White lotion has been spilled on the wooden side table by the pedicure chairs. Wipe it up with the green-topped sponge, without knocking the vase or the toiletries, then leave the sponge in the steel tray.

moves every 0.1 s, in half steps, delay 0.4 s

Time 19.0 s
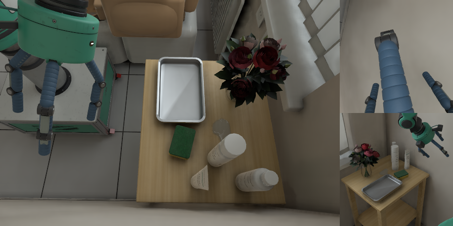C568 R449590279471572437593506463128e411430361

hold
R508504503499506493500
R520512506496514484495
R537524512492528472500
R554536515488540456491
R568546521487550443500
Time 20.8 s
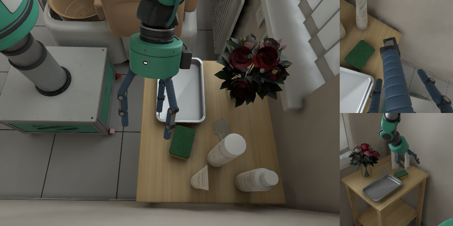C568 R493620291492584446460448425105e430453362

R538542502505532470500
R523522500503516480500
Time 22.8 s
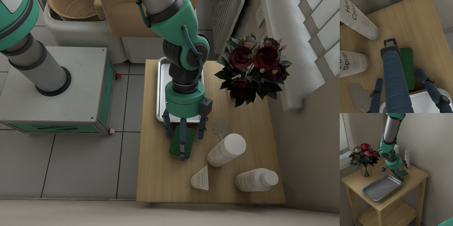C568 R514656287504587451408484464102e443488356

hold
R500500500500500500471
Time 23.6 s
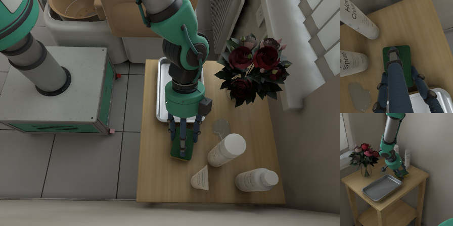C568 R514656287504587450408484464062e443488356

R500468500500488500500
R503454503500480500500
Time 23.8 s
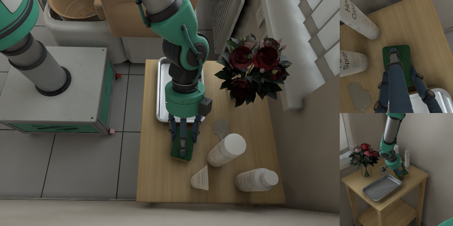C568 R514656287504587451408484464057e443488356

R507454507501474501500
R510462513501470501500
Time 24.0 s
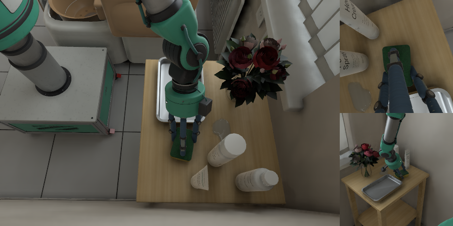C568 R514656287505587451408484464057e443488356

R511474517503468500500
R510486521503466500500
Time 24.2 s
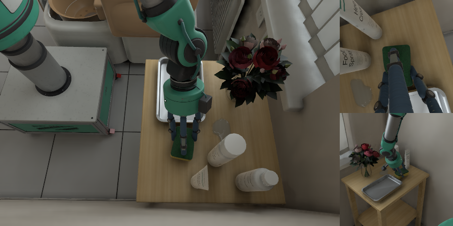C568 R514651288507587451410484459058e441485356

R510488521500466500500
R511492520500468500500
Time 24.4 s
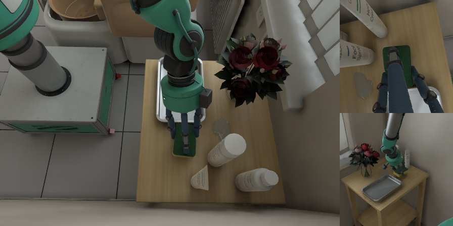C568 R515646289512587452415484450064e438480357

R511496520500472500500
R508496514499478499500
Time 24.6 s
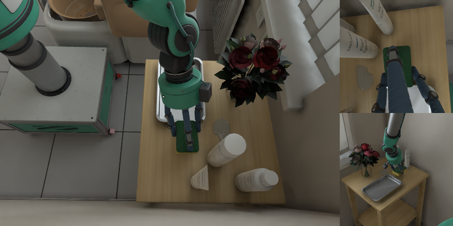C568 R516644291518587455422484439069e436477357

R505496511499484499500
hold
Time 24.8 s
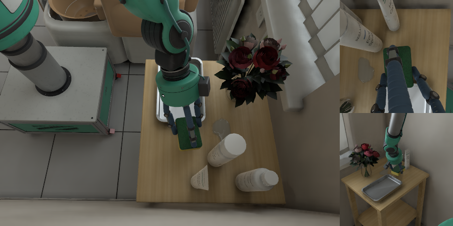C568 R517643293523587457430484430072e434475358

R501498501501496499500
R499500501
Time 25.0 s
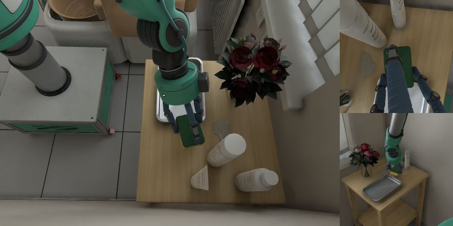C568 R518643295527587459437484424074e432474358

hold
hold
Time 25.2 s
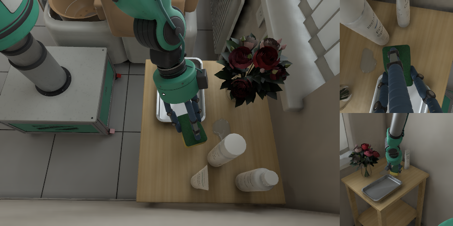C568 R519643296530587460441484421057e431474358

R504500501501494501500
R510500504501486501500
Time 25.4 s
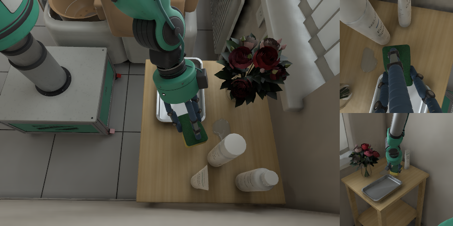C568 R519643296530587461442484420057e431474358

R518502507503476503500
R522500509503470503500
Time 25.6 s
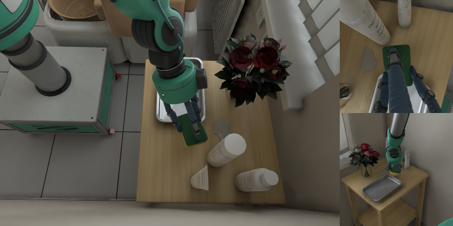C568 R519643296530587461442484420057e430474358

R527502510503466503500
R527502513501464501500
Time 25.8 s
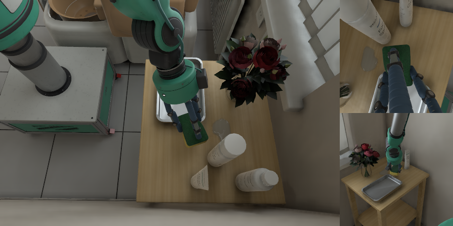C568 R519643296531587462444484418057e431474358

R528500512501462499500
R527502510501462499500
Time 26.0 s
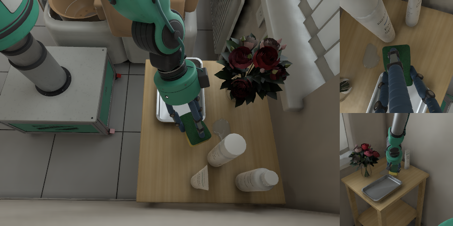C568 R521643297534588466453485413057e432473356

R527500510501462499500
R530502510501462499500
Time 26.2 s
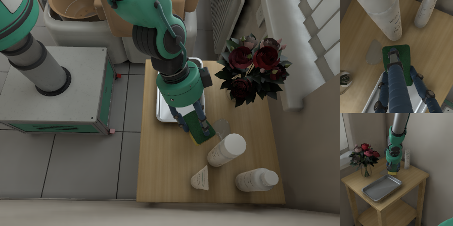C568 R524643298537588471464485408057e434472354

R532502510500462497500
R535504510499462496500
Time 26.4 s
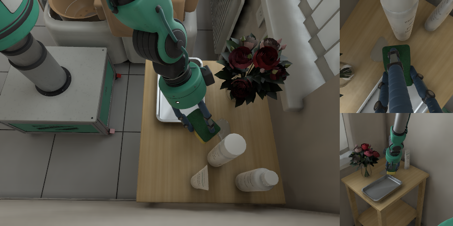C568 R527643299541588476477485404057e436471352

R538504511500462497500e510520479
R542506509500464497500
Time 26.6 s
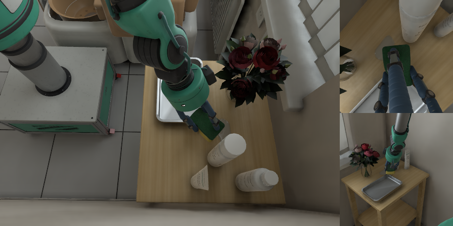C568 R530644300544588482491485402057e438471349

R545514509500464497500
R542524512501464499500
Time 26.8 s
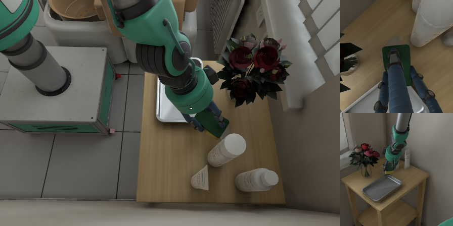C568 R534644302546588488504485401057e440471346

R527534513501470499500
R510542516501478499500
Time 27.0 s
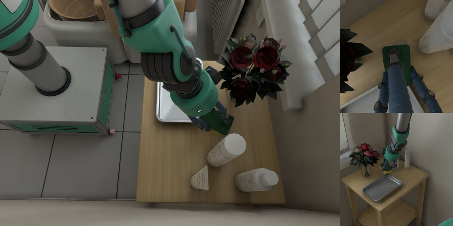C568 R538644303548587495518484403057e441473344

R500542517500484497500
R500536508500490497500
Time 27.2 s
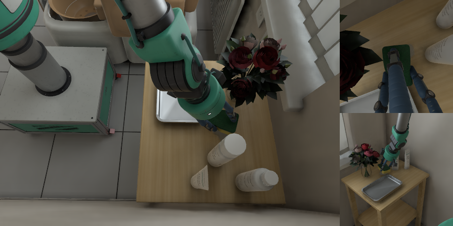C568 R543647304549587501531484406057e444476342

R500520492500506500500
R500506475500524500500
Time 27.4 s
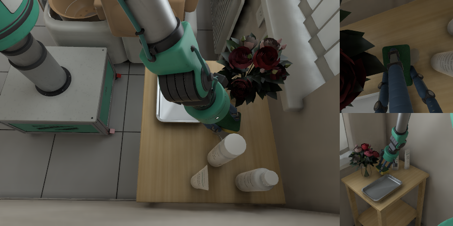C568 R545651305549587507540484410057e447480339

R501504466500534500500
R501502463500538500500
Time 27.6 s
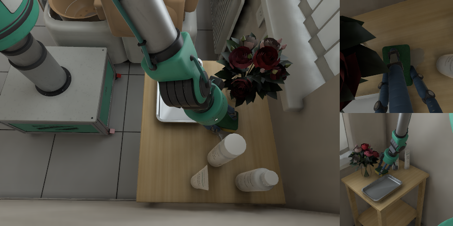C568 R545655307549587509545484412057e448484338

R502502462500540500500
R501502463499538501500
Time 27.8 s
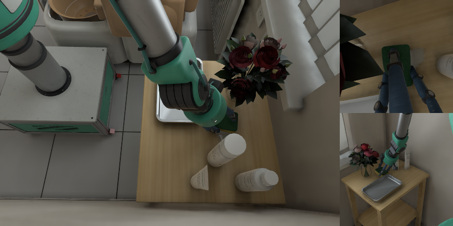C568 R545656305549587508541484410057e448486338

R501502463499536501500
R502502470497530500500
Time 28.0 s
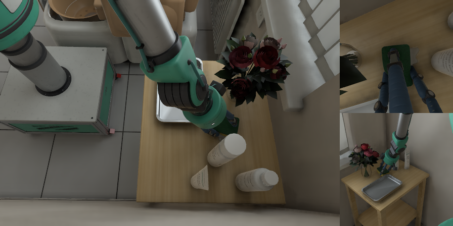C568 R545656302550587502530485406057e448486338

R499502490497510500500
R498502510499490501500
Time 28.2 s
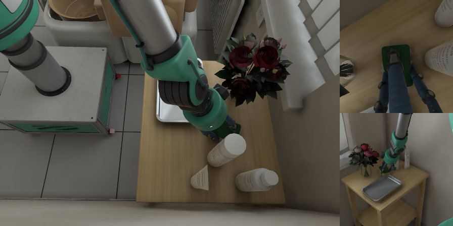C568 R545656298550587495516485402057e448486339

R500502523500476500500
R497502531500470500500
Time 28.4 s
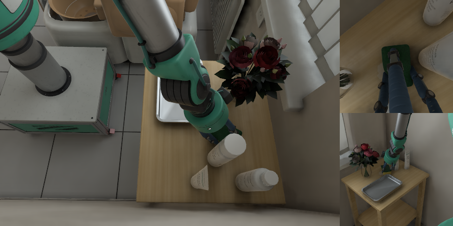C568 R546656294548587489504485401057e449486339

R495502532500468500500
R495502535500468500500
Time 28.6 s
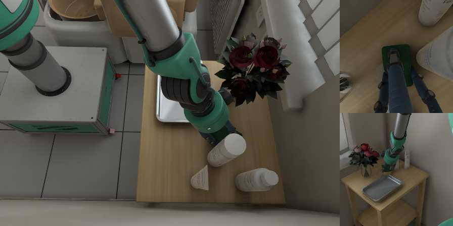C568 R546656294548587488503484401057e449487340

R497502534500468500500
R497502534501468501500
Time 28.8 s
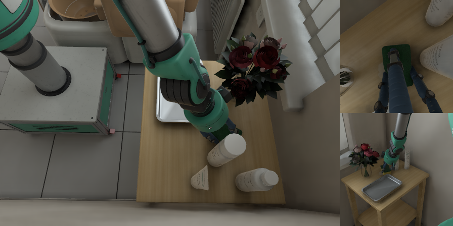C568 R546656297549587493513484402057e449486339

R498502530501472501500
R498502521503480500500
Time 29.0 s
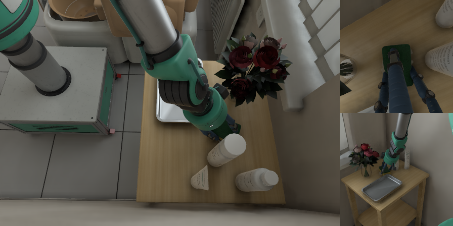C568 R545656300550587498524484404057e448486339

R497502506501498499500
R499502487500514500500
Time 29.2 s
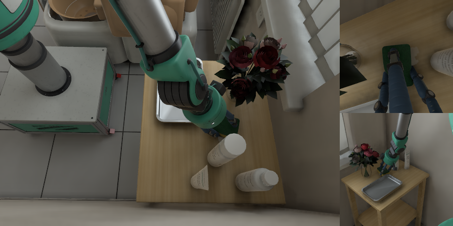C568 R545656303550587503535483408057e448486338

R500500477500524500500
R502502470501530501500
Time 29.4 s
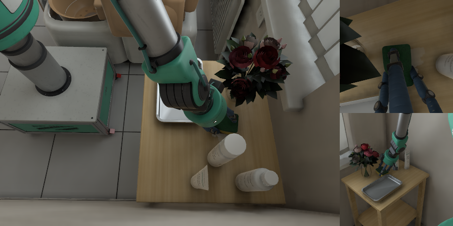C568 R545656306549587508543484411057e449486338

R501502466500534500500
R501502466500534500500
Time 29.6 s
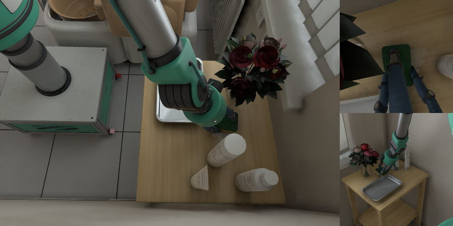C568 R545657306549587508542484411057e449486337

R501502466499532501500
R503502466499532501500
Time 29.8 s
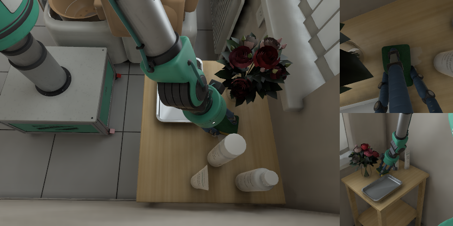C568 R545657303550587504534484407057e448486338

R503500472497528500500
R499500479499522499500
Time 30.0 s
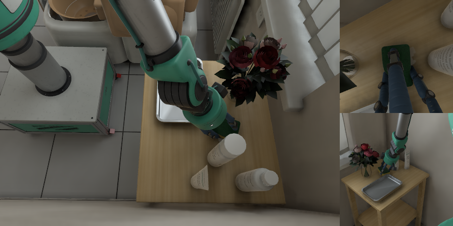C568 R545657300550587498523485404057e449486338

R495484489e487492510
R490468501499500501500
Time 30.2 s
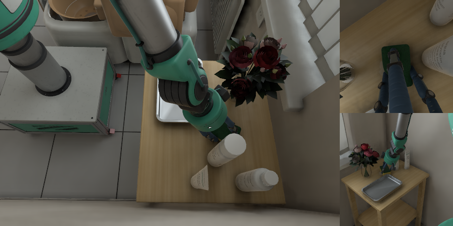C568 R545656297549587493512485402057e449486338

R483444511499494501500
R474438519500490500500
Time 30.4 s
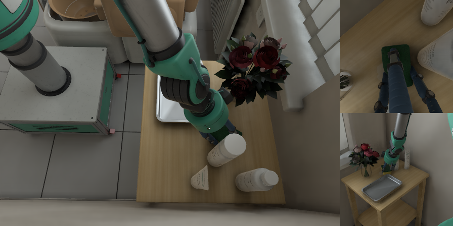C568 R546656294548587488503485401057e449486339

R458444538500480503500e467440515
R444460557501472504500
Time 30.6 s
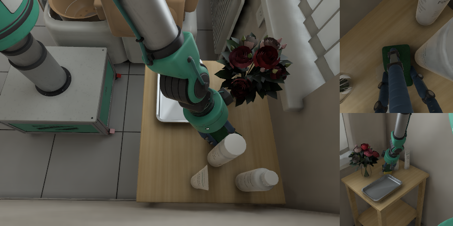C568 R545655293548587486500485401057e448486340

R437480573501466504500
R432492580501464504500
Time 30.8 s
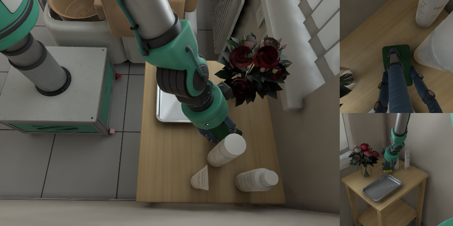C568 R543649295548587487502484401057e447480341

R434498578501464504500
R442498570501468501500
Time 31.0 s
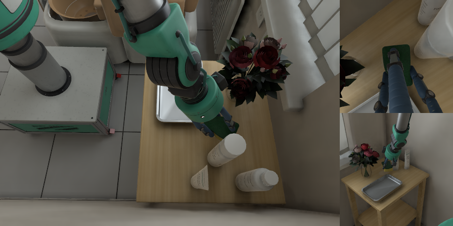C568 R538643299548587491511484402057e443474342

R455500552501476501500
R470500538501482501500
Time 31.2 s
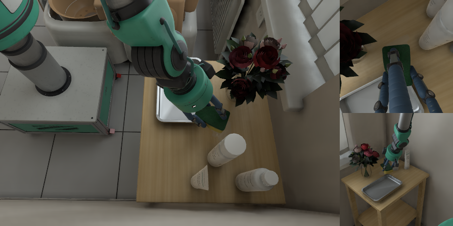C568 R531641307548588497523484404057e438470345

R486500520
hold
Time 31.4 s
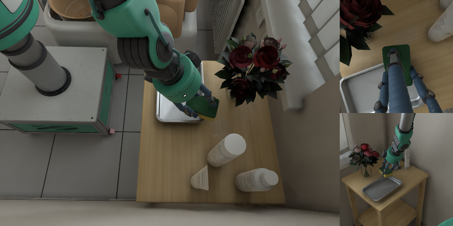C568 R525641315547588503535484408057e435467347

hold
hold
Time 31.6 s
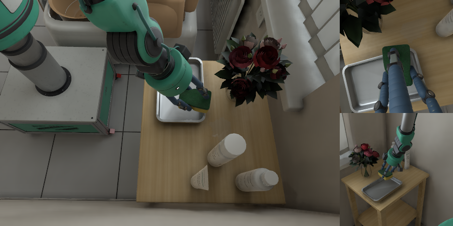C568 R521641319547588505540484410057e432465348

R497498503500498500500
R488500514501492499500
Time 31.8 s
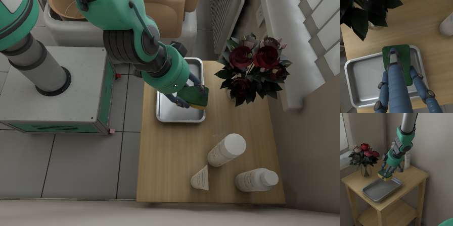C568 R519641321547588508544484412057e431465349

R477504528501488499500
R465514539501482496500
